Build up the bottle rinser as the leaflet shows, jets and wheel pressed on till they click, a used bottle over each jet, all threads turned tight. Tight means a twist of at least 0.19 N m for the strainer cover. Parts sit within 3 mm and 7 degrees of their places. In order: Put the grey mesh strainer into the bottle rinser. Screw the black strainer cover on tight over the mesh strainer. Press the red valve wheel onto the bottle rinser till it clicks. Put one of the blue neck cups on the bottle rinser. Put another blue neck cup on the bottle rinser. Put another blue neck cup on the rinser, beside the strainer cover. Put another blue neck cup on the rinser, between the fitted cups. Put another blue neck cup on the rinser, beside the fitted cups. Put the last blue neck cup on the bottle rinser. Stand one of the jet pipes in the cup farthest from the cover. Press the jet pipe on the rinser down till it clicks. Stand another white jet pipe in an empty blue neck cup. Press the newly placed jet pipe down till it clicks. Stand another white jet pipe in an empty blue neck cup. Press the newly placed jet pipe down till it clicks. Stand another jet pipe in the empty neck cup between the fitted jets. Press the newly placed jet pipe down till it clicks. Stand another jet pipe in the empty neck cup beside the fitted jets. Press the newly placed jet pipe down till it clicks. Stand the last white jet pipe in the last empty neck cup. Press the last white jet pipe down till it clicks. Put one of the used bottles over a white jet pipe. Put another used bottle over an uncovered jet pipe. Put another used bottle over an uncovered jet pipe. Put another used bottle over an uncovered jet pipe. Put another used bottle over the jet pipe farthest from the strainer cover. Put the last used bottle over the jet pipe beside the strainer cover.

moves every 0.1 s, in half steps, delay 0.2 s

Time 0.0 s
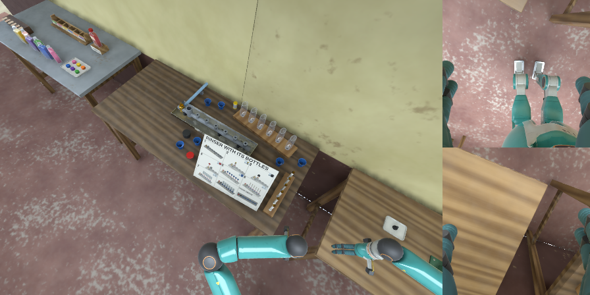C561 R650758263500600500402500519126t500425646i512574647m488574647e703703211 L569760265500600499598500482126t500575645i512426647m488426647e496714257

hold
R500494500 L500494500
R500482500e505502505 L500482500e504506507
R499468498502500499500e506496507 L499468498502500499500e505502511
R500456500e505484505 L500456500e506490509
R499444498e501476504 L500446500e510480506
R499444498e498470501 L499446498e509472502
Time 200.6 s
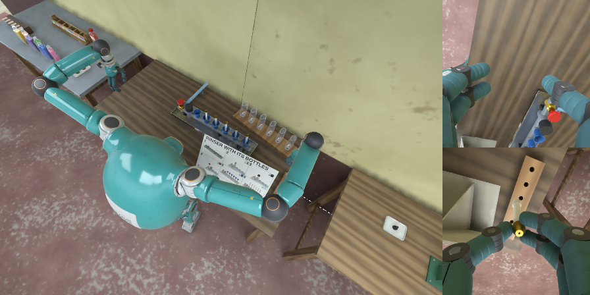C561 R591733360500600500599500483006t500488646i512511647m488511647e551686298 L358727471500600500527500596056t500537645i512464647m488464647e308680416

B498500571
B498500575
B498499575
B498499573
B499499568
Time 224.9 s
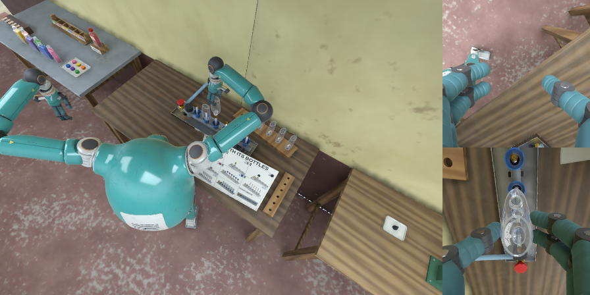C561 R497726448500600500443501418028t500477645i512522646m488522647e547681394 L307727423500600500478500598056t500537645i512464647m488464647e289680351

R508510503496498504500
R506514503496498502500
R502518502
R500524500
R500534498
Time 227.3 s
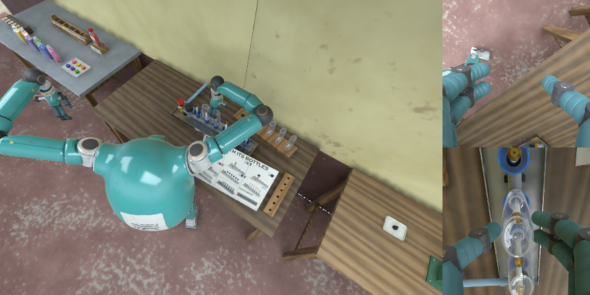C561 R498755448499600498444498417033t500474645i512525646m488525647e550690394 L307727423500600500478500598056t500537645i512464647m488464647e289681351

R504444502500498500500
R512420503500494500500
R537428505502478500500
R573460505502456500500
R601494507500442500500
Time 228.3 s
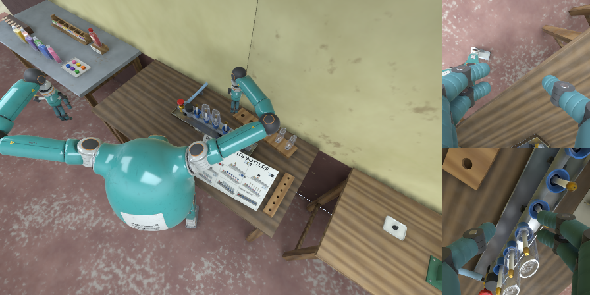C561 R530743451499600499504499400045t500469646i512530646m488530647e556688381 L307727423500600500478500598056t500537645i512464647m488464647e289681351

R605530508502436498500
R605530508502436498500
R603528509502440500500
R601530507500446498500
R583532506500458498500
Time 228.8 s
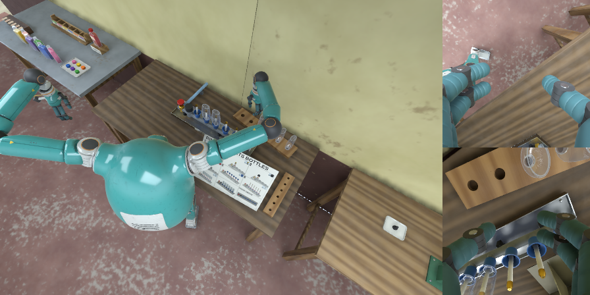C561 R558751453499600500557500418045t500469646i512530646m488530647e557691379 L307727423500600500478500598056t500537645i512464647m488464647e289680351

R555532505502474498500
R528526503502488498500
hold
R502502500500498500500
hold
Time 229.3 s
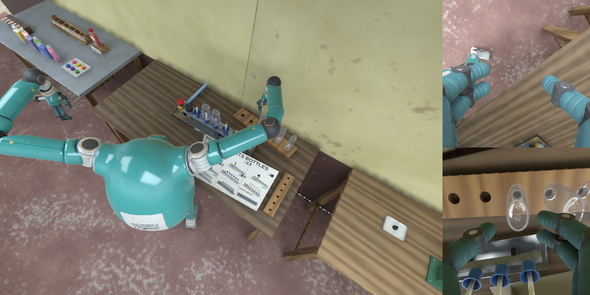C561 R571758454500600500574500432045t500469646i512530646m488530647e557694381 L307727423500600500478500598056t500537645i512464647m488464647e289680351

hold
hold
R498514500500502500500
R498530498
R500544498500502498500
R500546500t500504500i500496500m500495500
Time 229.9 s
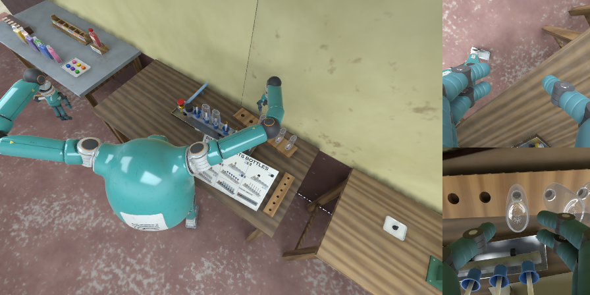C561 R571760454499600500573500432045t500469646i512530646m488530647e557695381 L307727423500600500478500598056t500537645i512464647m488464647e289680351

R500544500t500505500
R500534500t500505500i500496500m500495500
R500520500t500505500i500496500m500495500
Rt500505500i500496500m500495500
Rt500505500i500496500m500495500
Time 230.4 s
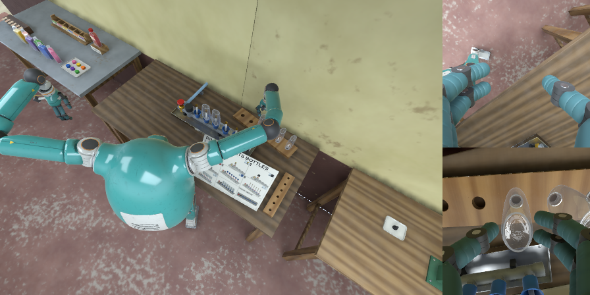C561 R571770454500600500573500432036t500474646i512526646m488526647e557698382 L307727423500600500478500598056t500537645i512464647m488464647e289680351

Rt500501500i500496500m500499500
Ri500501500m500499499
Rt500505499i500498500m500496499
R500498500t500509497i500496499m500494498
R498480500t500510497i500493498m500492498
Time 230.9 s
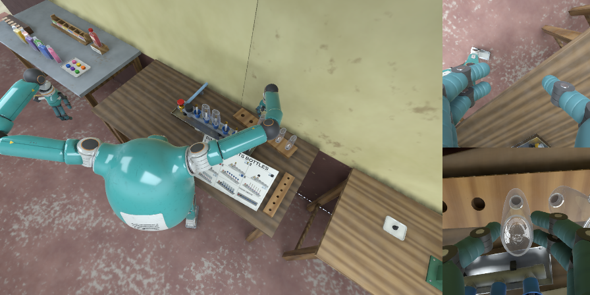C561 R571770454500600500573500432031t500476646i512524647m488523647e557698382 L307727423500600500478500598056t500537645i512464647m488464647e289680351

R494458499500504500500
R473438492500514500500m500491498
R451428487500526500500
R430426482500542500500m500492498
R416432478500556502500
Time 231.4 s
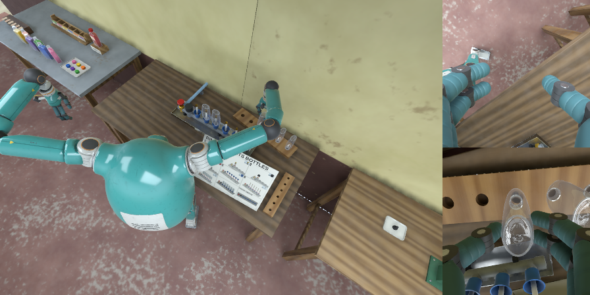C561 R567761453501600500568500427028t500478645i512523646m488522647e558693378 L307727423500600500478500598056t500537645i512464647m488464647e289680351

R411436476500562502500
R411436476500564502500
R411436476500566502500
R411436476498566502500e492478501
R411438476498566502500
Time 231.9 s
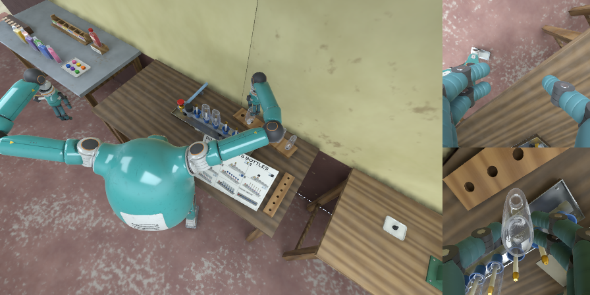C561 R545742447500600501522501403028t500478645i512523646m488522647e558688373 L307727423500600500478500598056t500537645i512464647m488464647e289680351

R412438478500566500500
R411444476498568500500
R414454478498564502500
R432482482498552502500
R453504488500536502500
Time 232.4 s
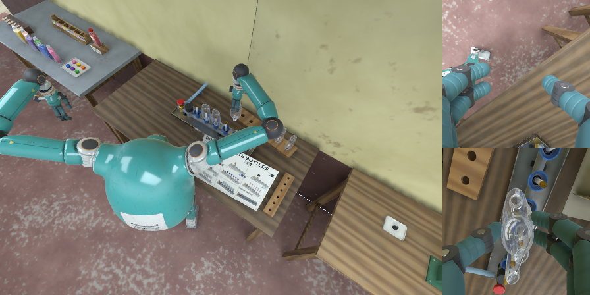C561 R521726440501600500462500407028t500478645i512523646m488522647e555683376 L307727423500600500478500598056t500537645i512464647m488464647e289680351

R475510494500520502500
hold
hold
R502500500
hold
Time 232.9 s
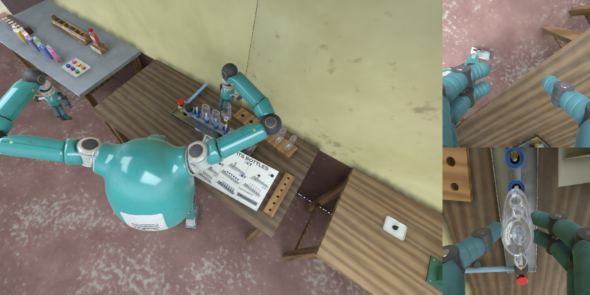C561 R512726438500600500442500418028t500478645i512523646m488522647e555683378 L307727423500600500478500598056t500537645i512464647m488464647e289680351

hold
R506504499498496500500
R512508499496494502500
R510512499
R504516500
R500524500
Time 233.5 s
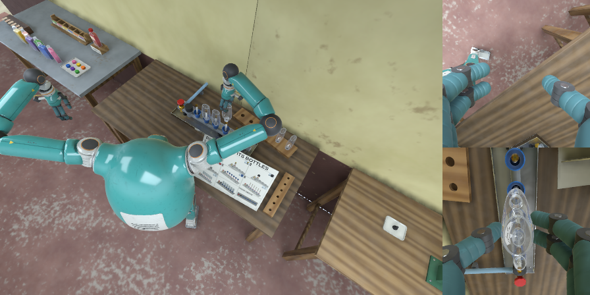C561 R514727438499600498445498417028t500478645i512523646m488522647e555683377 L307727423500600500478500598056t500537645i512464647m488464647e289680351

R498534500
R500554500
R502574500
R502584498
R500580498
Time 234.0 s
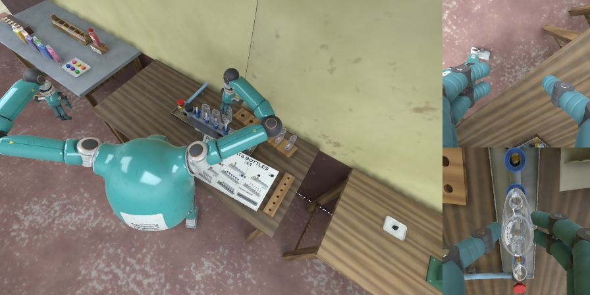C561 R514738438499600498445498417028t500478645i512523646m488522647e556686377 L307727423500600500478500598056t500537645i512464647m488464647e289680351

R500564500
R500544500e502502504
R500522500
hold
hold
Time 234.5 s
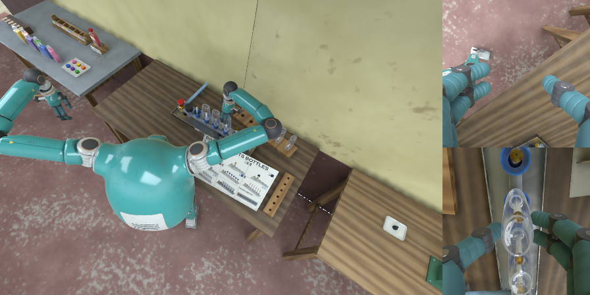C561 R514754438499600498445498417028t500478645i512523646m488522647e557688377 L307727423500600500478500598056t500537645i512464647m488464647e289680351

R500500500
Rt500506498i500496499m500494498
Rt500502500i500499500m500498500
Rt500499500i500501500m500501500
Rt500498500i500502500m500502500
Rt500498500i500502500m500502500
hold
R500498500t500497500i500504500m500503500
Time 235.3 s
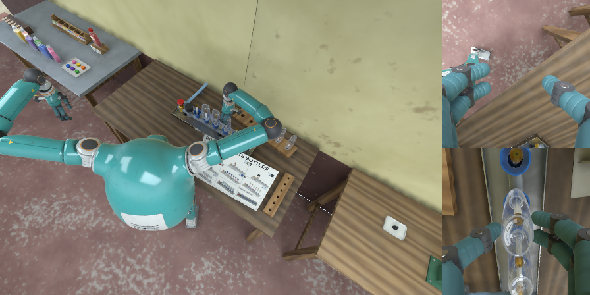C561 R514755438499600498445498417033t500475646i512525646m488525647e557688377 L307727423500600500478500598056t500537645i512464647m488464647e289680351

R500482500t500494500i500505500m500506500
R500460500t500494500
R508436501500496500500i500503500
R522426502500486500500
R556448503502468500500
R587482504502450500500
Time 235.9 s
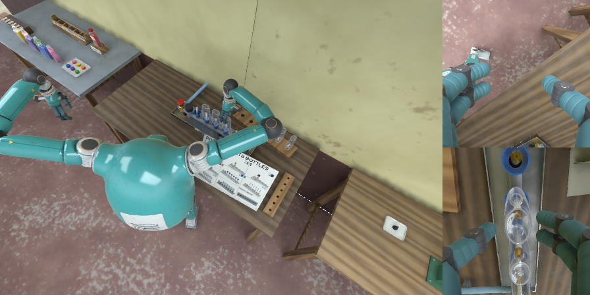C561 R516745438499600499447498415044t500469646i512530646m488530647e557686375 L307727423500600500478500598056t500537645i512464647m488464647e289680351

R603508507500442500500
R603520506500440498500
R603526505502440498500
R601528505502440498500
R601528505502440498500
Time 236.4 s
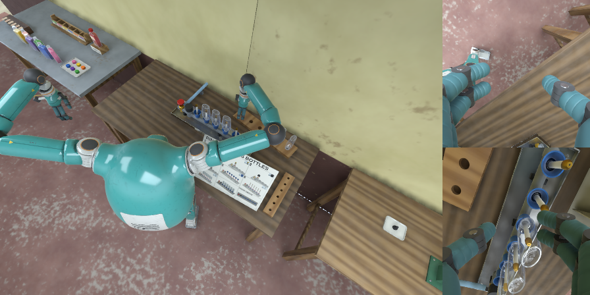C561 R539743439499600499491499400045t500469646i512530646m488531647e559686367 L307727423500600500478500598056t500537645i512464647m488464647e289680351

R603528505502440500500
R603528505500440500500
R601528505500440498500
R595526505502442498500
R589526504502446498500
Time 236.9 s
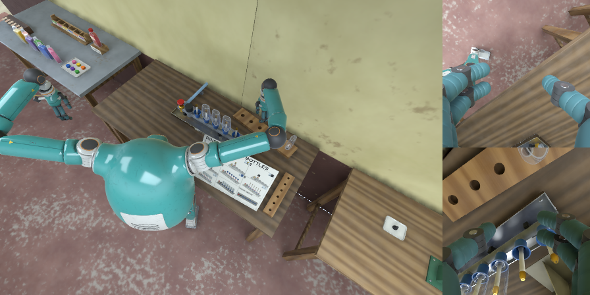C561 R566750440499600499544500410045t500469646i512530646m488531647e559689367 L307727423500600500478500598056t500537645i512464647m488464647e289680351

R569526504500458498500e498508522 Le502500500
R546524502500474498500
R522512502502488498500
hold
hold
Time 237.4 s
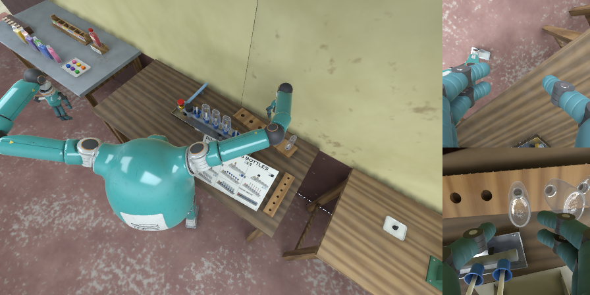C561 R585757441500600500573500432045t500469646i512530646m488531647e559691372 L307727423500600500478500598056t500537645i512464647m488464647e289680351

hold
R498516500
R498532500
R496544500498502502500
R498548500t500505500i500496500m500495500
